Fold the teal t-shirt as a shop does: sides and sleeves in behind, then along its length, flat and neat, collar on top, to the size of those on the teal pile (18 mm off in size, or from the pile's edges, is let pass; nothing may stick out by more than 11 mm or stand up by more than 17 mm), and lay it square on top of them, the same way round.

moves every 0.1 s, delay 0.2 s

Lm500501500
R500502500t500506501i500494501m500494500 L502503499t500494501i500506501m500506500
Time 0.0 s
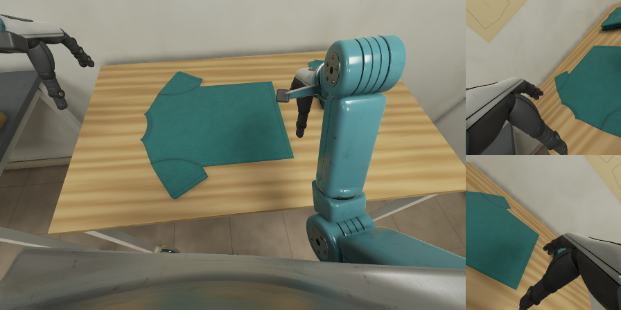C559 R535593334500600500505500600096t515488623i521606624m504606625e547602268 L422573335500600500495500400096t515512623i521394624m504394625e374562268

R501505501t500511501i500489501m500488500e507502498 L504507497t500489501i500511501m500512500
R501509502500499500500t500511501i500488501m500488500e512503497 L507512496500499500500t500489501i500512501m500512500
R501511502t500512500i500488500m500488500e512504496 L509515495t500487500i500512500m500512500
R501512503500499500500t500512500i500489500m500488500e514504496 L511518494500499500500t500488500i500511500m500512500
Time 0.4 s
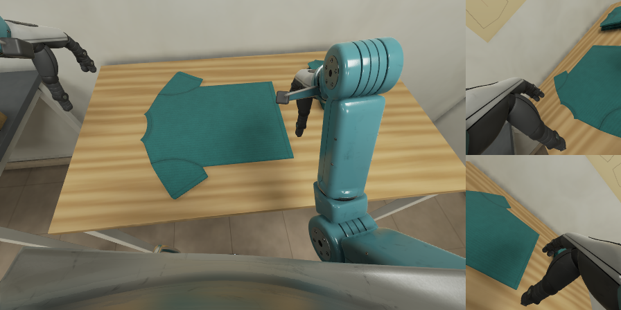C559 R536595334500600500505500600087t515496624i521597626m504598625e548602268 L423575334500600500496500400087t515504624i521403626m504402625e374563268

R502513503500498500500t500512500i500489500m500488500e518504496 L511520494t500488500i500511500m500512500
R502515503t500513500i500489500m500488500e521504495 L513522493500498500500t500487500i500511500m500512500
R502518503500498500500t500512500i500489500m500488500e522504494 L514524492t500488500i500512500m500512500
R502519504t500510500i500493500m500490500e522503494 L515527491500498500500t500490500i500510500m500507500
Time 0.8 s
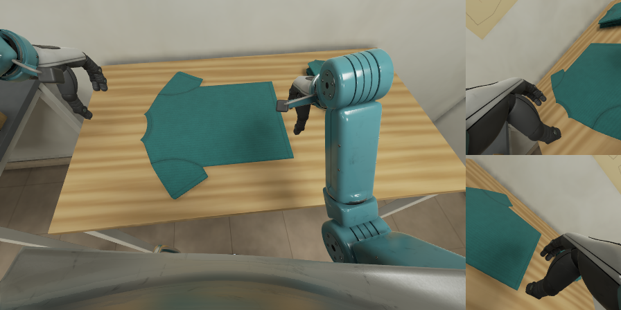C559 R536600335500600500502500600059t515509624i521584626m504584625e554604266 L428583332500600500497500400059t515490624i521416626m504416625e375566266

R503519504500498501500t500502500i500495500m500495500e522502494 L516529490500498500500t500498500i500505500m500505500
R503520504500498501500t500502500i500496500m500497500e522501494 L517530490500498500500t500498500i500503500m500503500
R503521505500498500500t500499500i500498500m500499500e522500494 L518530490500498500500t500498499i500504499
R502522505500498500500t501510498i500493498m500496499e522499495 L518531489500498500500t501485497i500511498m500505499
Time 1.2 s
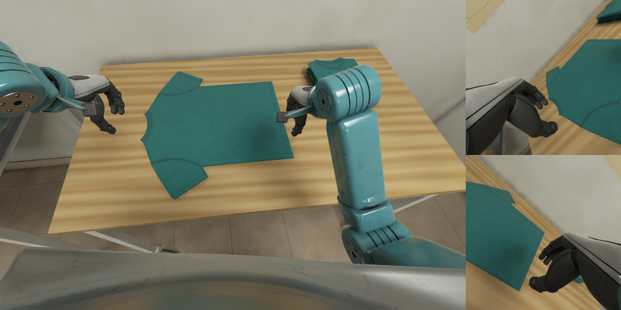C559 R537608337500600500500500600040t515519624i521574626m504573625e564605264 L434595327500600500501500400040t515481624i521427626m504426625e378572264

R502522505500498500500t500502500i500499500m500499500e518500494 L519532489500498500500t500499500i500501500m500501500
R503522504500498500500t500508499i500495499m500497499 L519532489500498500500t500490498i500505499m500504499
R503522504501498500500t499498501i500503501m500501501 L518531490500498500500t499506501i500494501m500498500
R503521504501498501500m500501500 L517531490500498500500
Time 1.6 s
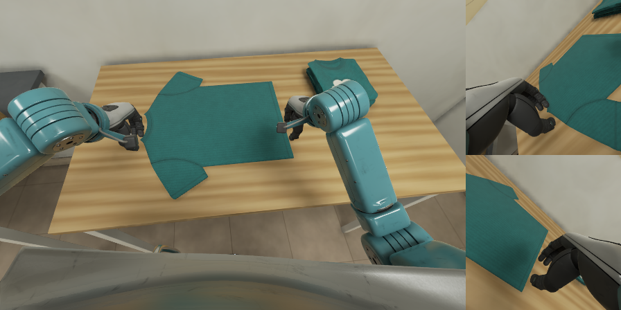C559 R538618339500600499497501600032t516523624i521570625m504571625e572605262 L442609323500600500504500400028t516474623i521433625m504429625e382581262

R502521505500498500500 L517530490
R502519505500498500500t500498500i500501500m500501500 L516528490500498500500t500503501
R502518504500498500500 L515527491
R503517503500498500500 L515525492500499500500
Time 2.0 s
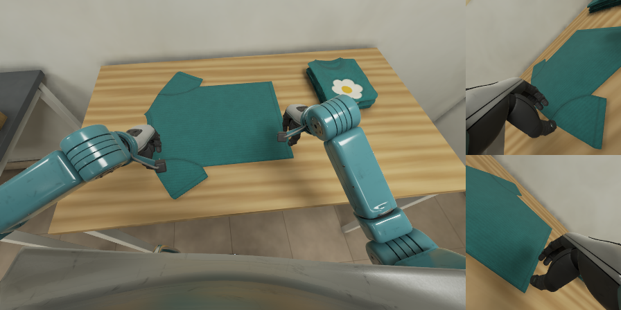C559 R539627341500600500494500600034t515522625i521572626m504572625e574606259 L450622318500600500506500400035t515478624i521429625m504428625e388589259

R502516503 L513523492500498500500
R502514503501499500500 L512521493
R501512503501498500500 L510518494
R501511502 L509515495500499500500
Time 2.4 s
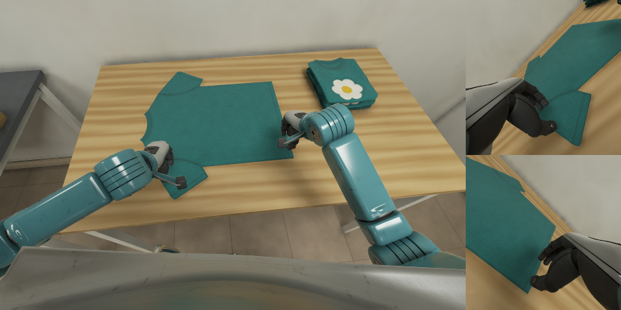C559 R540634342500600500492500600035t515522624i521572625m504572625e575606257 L456632315500600500509500400036t515478624i521428625m504428625e394595255

R501509502 L507512496
R501506501 L505509497
hold
hold
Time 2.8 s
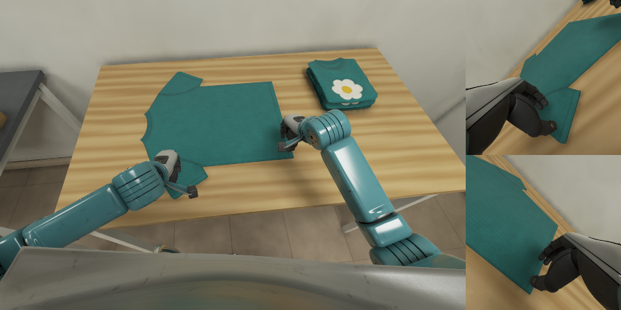C559 R541639343500600500490500599035t515522624i521572625m504572625e575607256 L459639313499600500510500401036t515478624i521428625m504428625e398599253

hold
R500502500 L499501500
R499504500 L500503500
R499505499 L500505500
R499505499 L500506499501499499500
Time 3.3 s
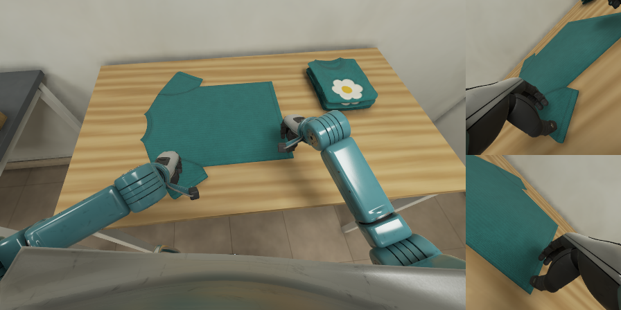C559 R541639343500600500490500599035t515522624i521572625m504572625e576607256 L460639313500600500510500401036t515478624i521428625m504428625e398599253

R499505499 L500506499
R499505499499499501500 L500505499
R500505500 L500505500
R500505500500500500500 L500505500e498499502
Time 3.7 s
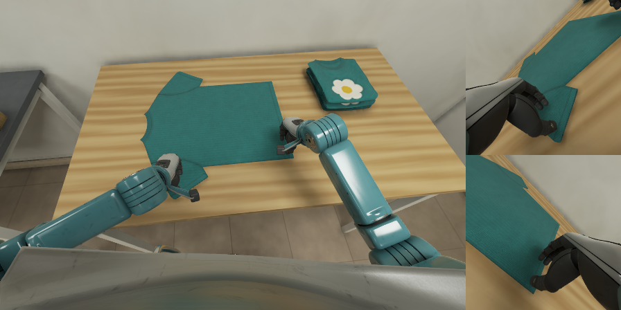C559 R540641343500600500490500599035t515522624i521572625m504572625e575607255 L460642312500600501511500401036t515478624i521428625m504428625e398599251

R500505500 L500506500
R500506500 L499505500
R500506500 L500505500
R500505500 L500505500
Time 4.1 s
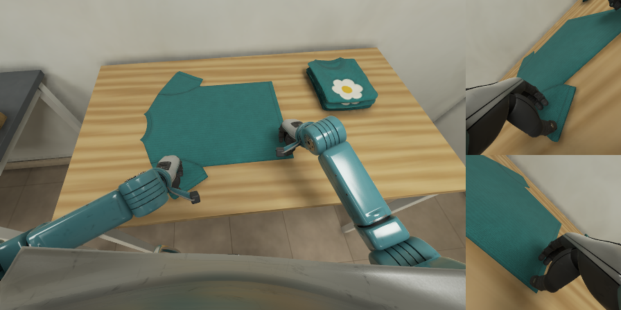C559 R540644343500600500489500599035t515522624i521572625m504572625e575607255 L460644312500600500511500401036t515478624i521428625m504428625e398599251

R500505500 L500506500
R500506500 L500506500
R500506499 L501505500
R500505500 L500505500
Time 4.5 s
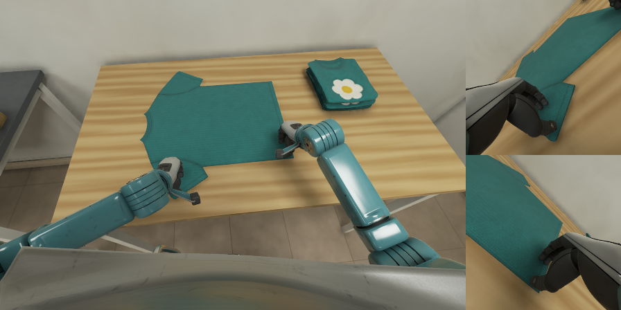C559 R540646343500600500489500599035t515522624i521572625m504572625e575607254 L459646312500600501511501401036t515478624i521428625m504428625e398599251

R500505500 L500505500
R500505500 L500506500
R500505500
R500500500 L500500500
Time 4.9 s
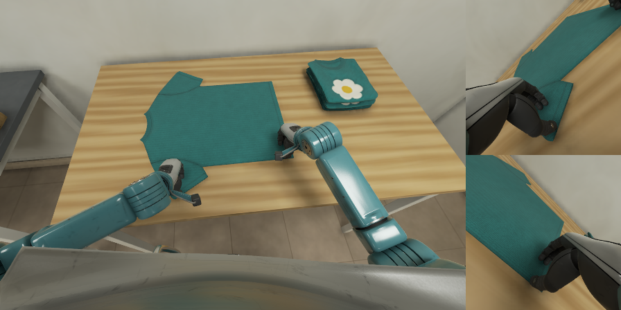C559 R540648343500600500489500599035t515522624i521572625m504572625e575608254 L460648312500600501511500401036t515478624i521428625m504428625e398600250

Lm500500501
Lt501500500
Ri500501500
hold
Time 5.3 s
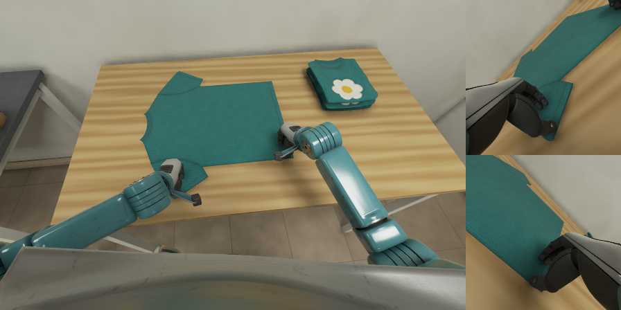C559 R540648343500600500489500599035t515521624i521571625m504572625e575608254 L460648312500600500511500401036t515478624i521428625m504428625e398600250

Rm500501500
hold
R500502500 L499502500m500500499
hold
R500503500i500501501m500501501 L500502500
L500503500
hold
Lm500500501
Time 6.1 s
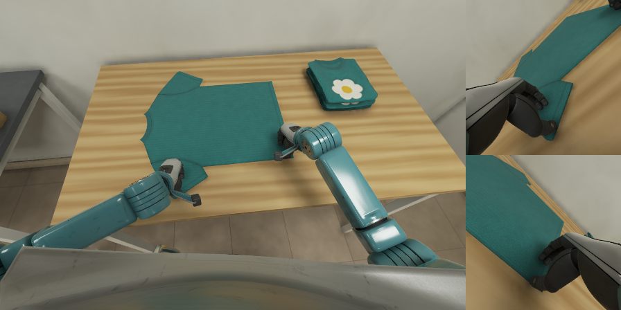C559 R540648343500600500489500599035t515521624i521571626m504572625e575608254 L460648313501600501511501401035t515478624i521428625m504428625e398600250

R500504500
Rt500502500i500498500m500499500 Lt500498500i500502500m500503500
R500504501t501511498i500492498m500497499 L500502501t501490498i500507499
Rt502522495i500485496m500493498 L499502502t502476494i500515496m500507498
R500504501t503533488i499477492m500489496 L499503503t504464486i499523492m500511496
R500503502t504533485i499477491m500487496 L500502502t504467485i499523491m500513496
R500502502t503522490i499484494m500490498 L500501502t502479490i499515494m500510497
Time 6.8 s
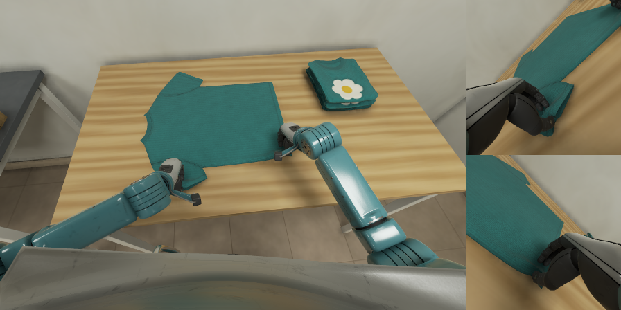C559 R540649344500600500489500599014t516535622i521561623m504567624e574608254 L459649313500600500511500401014t516464621i521438623m504433624e398600250

R500502502t503521490i500483494m500493499 L500501503t502481491i500516494m500506499
R500502503 L500502503i500517494m500504500
R500503503t503521489i499481493m500495499 L500502503t503480490i500519493m500505499
R499503502t502519491i497483493 L500503503t502480490m500505499
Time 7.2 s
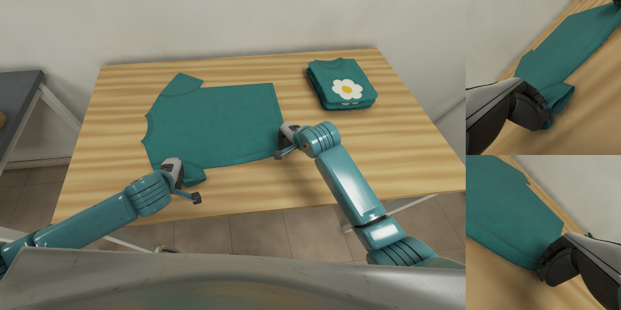C559 R540649345500600500489500599000t517543620i522557623m504556621e574608255 L459649314500600501511501401000t517454619i521442623m504443621e399600251

R500504502t502518492i497484494 Lt502478489i497519492m500505499
R501504503t503517493m501496500 L500503502t500479490i495518493
R500504503t504525487i499479490m501493498 L500503503t501475487i494520491m501505499
R500504503t505526487i500478490 Li495521491
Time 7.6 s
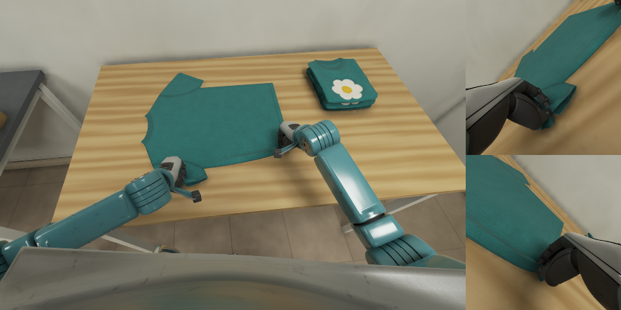C559 R540649346500600500489500599000t515543620i521556624m504555622e574607256 L459649315501600501511501401000t519455620i525444623m504447621e399600252

R500503502t505529485i500477489m500492497 L499503503t502473485i496523490m501506498
R500504502t505529484 L500503503t501472484i494523489m500507497
R499504502t505530483i498476488m501491496 L499503503i495524489
Ri497476488m501491496 Lt502471483i498525487
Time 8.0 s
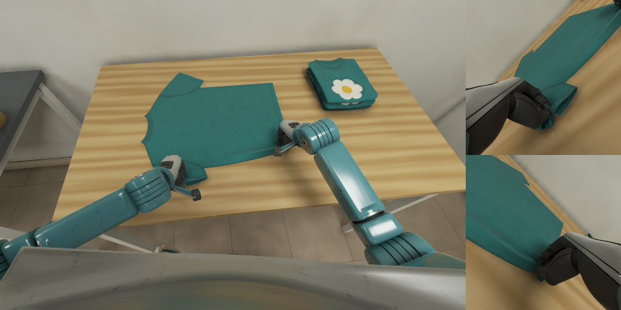C559 R540648347500600500489500599000t515543621i522555624m504553623e573607257 L459649316501600501511501401000t518455621i523444625m505448622e399600252

Rt505531483 L499503501i497525487m500507496
R500503500 Lm501508496
Ri497476487m501491496 Li498526487
Rt505532482i497475487
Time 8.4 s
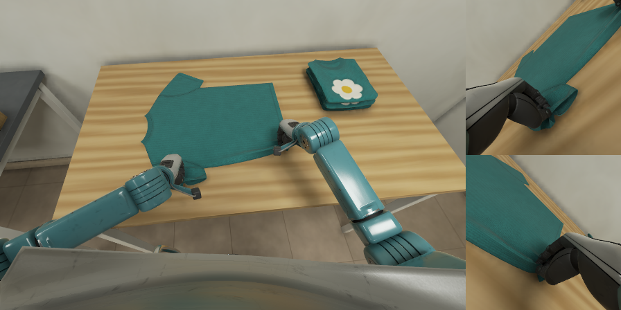C559 R540648347500600500489500599000t515543622i522554625m504552623e573607257 L459648317501600501511501401000t518453621i521444625m504448622e399600252

Lm500508496
Lt502471483
Rm501490495
Ri497474486 Lm500508496
Li498527486
hold
Lm501508496
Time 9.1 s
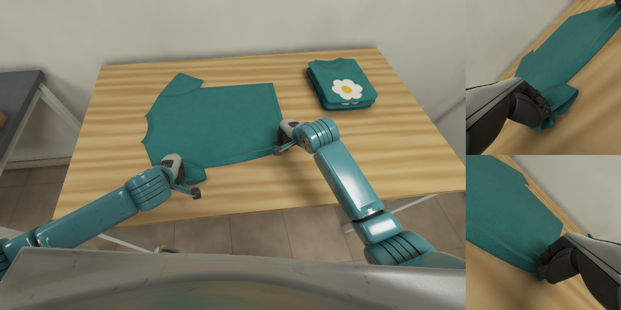C559 R540648347500600500489500599000t515543622i522554625m504552623e573607257 L459648317501600501511501401000t518453621i521444625m504448623e399600252

Lt503471483
hold
Rt505532481 Lm501509495
Li498528486
hold
hold
hold
Lt502471482
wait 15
R500502500498500500500 L500500500
R500500501497500500500 L500497501498500500500
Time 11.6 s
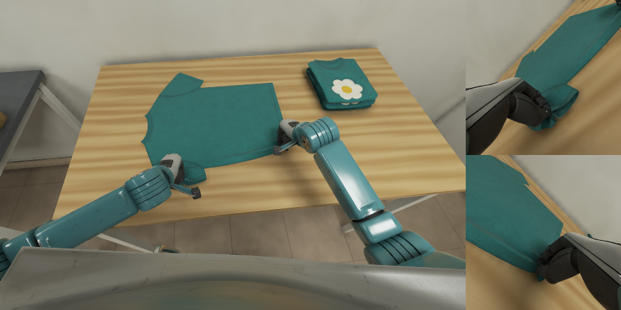C559 R540648347500600500489500599000t516543622i522554625m505552623e573607257 L459648317501600501511501401000t518453621i522444626m505448623e399600252

R499498502497500500500 L500494502497500500500
R499496502496500499500 L500490503
R499495502495500499500 L500488504498501500500
R500494503495501499500e503493514 L499487506497501501500
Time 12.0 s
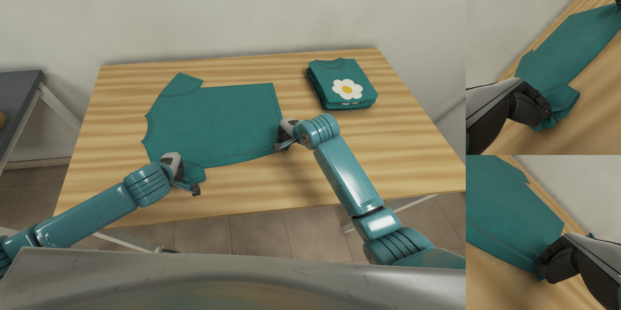C559 R540648347500600496489504599000t516543622i522554625m505552623e573606259 L459646317501600498511498401000t518452621i522444626m505448623e399600253

R500495504494501499500e505491516 L499486507496500500500
R500496505494500499500e503491517 L500486508496500500500
R499496505494500500500 L499487509496500500500
R500497505493500500500 L499486511495500500500
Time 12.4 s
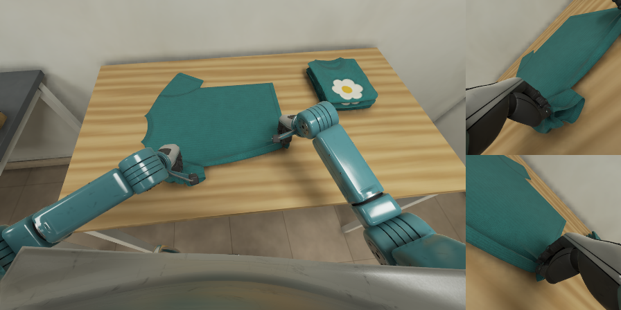C559 R540645348501599488490512599000t516544622i522554625m505552623e574604264 L459641319500600494510494401000t518452621i522444626m505448623e399599257

R499497505493500500500 L499487513495500499500
R499497506493500499500e499489517 L498488515495500499500
R500498506493500499500e502487518 L498490515494500500500
R501498505494500499500e501488516 L499491515493500500500
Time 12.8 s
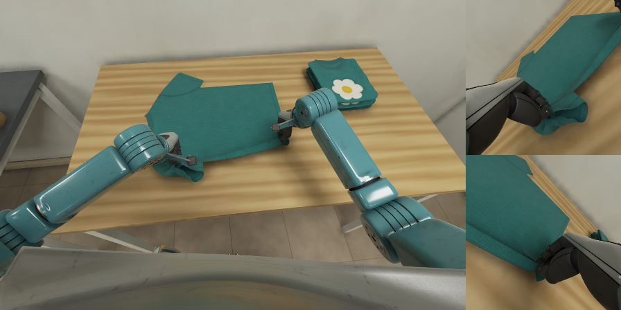C559 R539644350502598478490522597000t516544622i522554625m505552623e572600271 L458635324501599487510487401000t518452621i522444626m505448623e401597263

R500499504494500499500 L499492514493500499500i497528485
R499499504495500500500 L498493513494500499500
R499499504495500500500 L498495512495500499500m500509495
R500499504496500500500 L499496511495500500500
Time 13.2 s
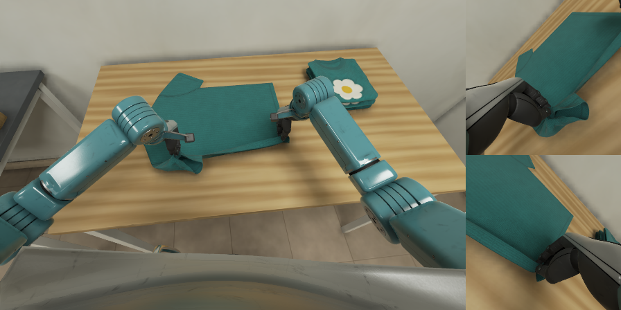C559 R539643352503595469491531595000t516544622i522554625m505552623e572595278 L458631330502597477510477403000t518452621i522444626m505449623e404595271

R500499503497500500500 L499497510496500500500
R500500502497500499500 L500497508497500500500t503472483
Li497529485m500502500
hold
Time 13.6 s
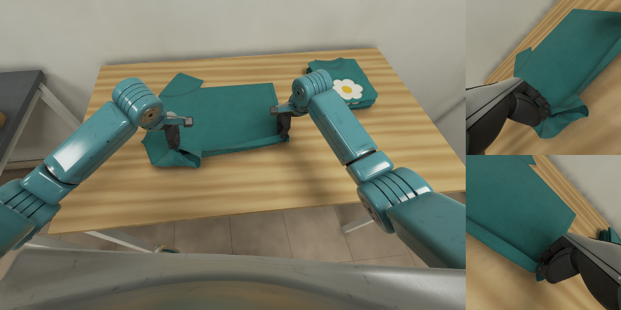C559 R539643353503593464491537593000t516544622i522554625m505552623e570593281 L457629334502596470510470405000t517451621i522444626m504456619e406594276

hold
Lt504472483
hold
hold
R500500500
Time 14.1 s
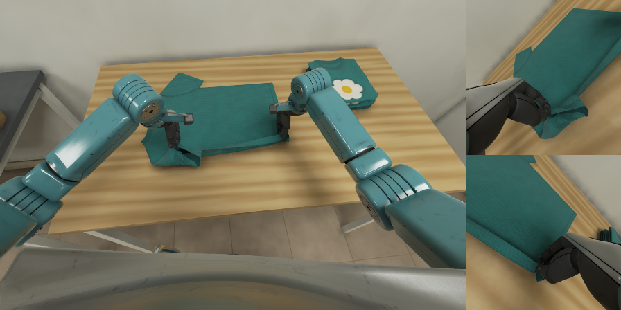C559 R539643353504593463491537592000t516544622i522554625m505552623e569592283 L457629335502595470510470405000t517451621i522443626m504457620e407593277

Lm501501499
Lt504472482
hold
hold
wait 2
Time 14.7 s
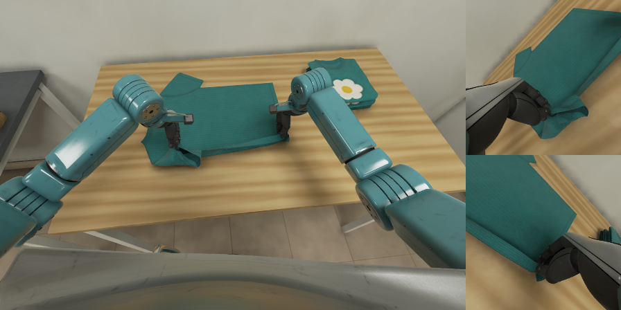C559 R539643353504593463491537592000t516544622i522554625m505552623e569592283 L457629335502595470510470405000t517450621i522443626m505457619e407593277

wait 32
R500500499 B501500500
R500500496 B503501500
R501500494 B506501500
R501500492 B508501500
R502500490 L500500501 B510501500
R502501488 B512502500
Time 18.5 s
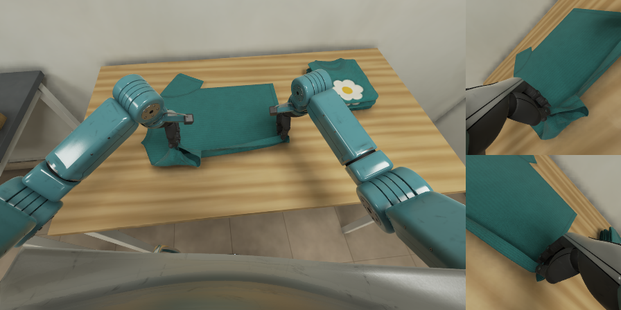C559 R539643352504593463491537592000t516544622i522554625m505552623e570593282 L457629335502595470510470405000t517450621i522443626m505458619e407593277

R501500487 B513502500
R501500486 B514502500
R502500484 B514502500
R502501484 B514502500
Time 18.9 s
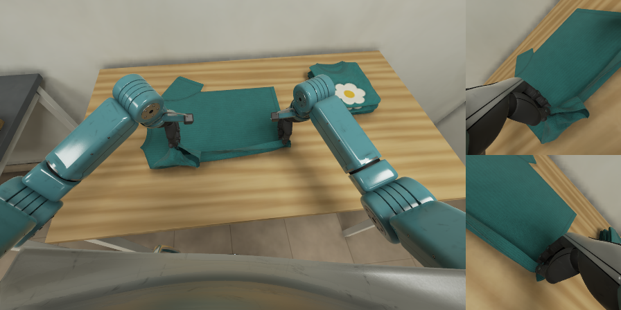C559 R540643347504593463491537592000t516544622i522554625m505552623e572596277 L457629335502595470510470405000t517450621i522443626m505458619e407593277

R501500485 B514503500
R502500485 B514503500
R502500486 B514502500
R502500487 B512501500
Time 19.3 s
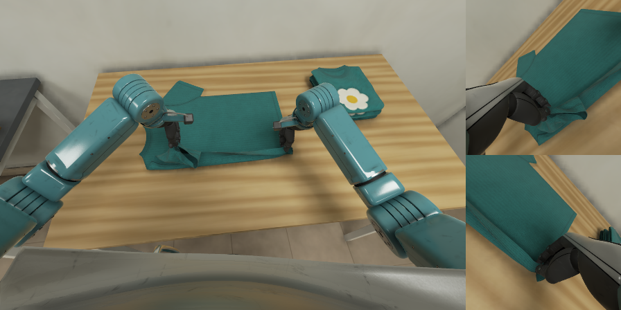C559 R541643340504593463491537592000t516544622i522554625m505552623e575599272 L457629335502595470510470405000t517450621i522443626m505458619e407593277

R502500489 B510501499
R501500490 B509502499
R500500492 B507502500
R500500496 B505501501
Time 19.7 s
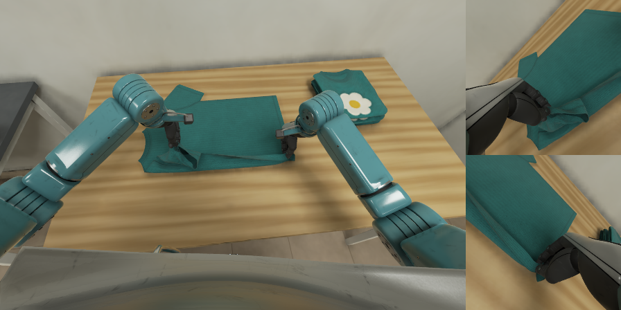C559 R541643334504593463491537592000t516544622i522554625m505552623e578601268 L457629335502595470510470405000t517450621i522443626m505458619e407593277

hold
hold
R500500499
hold
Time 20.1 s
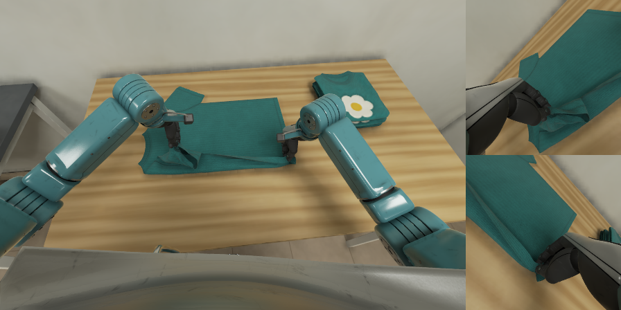C559 R542643332504593463491537592000t516544622i522554625m505552623e579601266 L457629335502595470510470405000t517450621i522443626m505458619e407593277

hold
hold
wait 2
R500500501499500500500 L500501502499500500500
R500500502498500500500 L499502505497500500500
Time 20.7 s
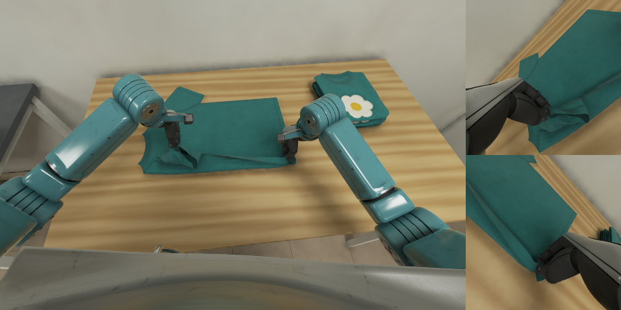C559 R542643332504593463491537592000t516544622i522554625m505552623e579601266 L457629335502595470510470405000t517450621i522443626m505458619e407593277

R500500503497500500500 L498503508495500499500
R499500504496500500500 L498504509495500499500
R499500505495500499500 L498505510494500499500
R500501505495499499500 L498506511493500499500
